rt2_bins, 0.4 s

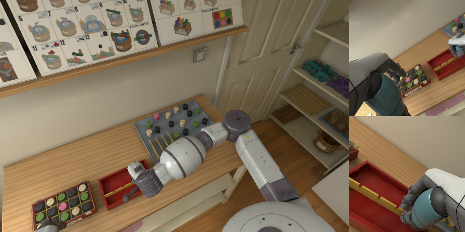R 652 170 64, 8 0 -100, 100 2 8, 0, tips 21 50 153, 33 69 154, 9 69 154. L 425 450 331, 0 -1 -100, -100 -1 0, 119, tips 21 14 152, 30 -130 154, 6 -130 154. Base. Camera 199 222 1024, 58 -32 -75, -47 -88 1

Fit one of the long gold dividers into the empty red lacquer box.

0 128 128 124 131 128 128 255 128 128 128 128 128 128 128 128 128 128 128 128 128 128 128 0 128 128 128 128 128 128 128 128 128 128 128 128
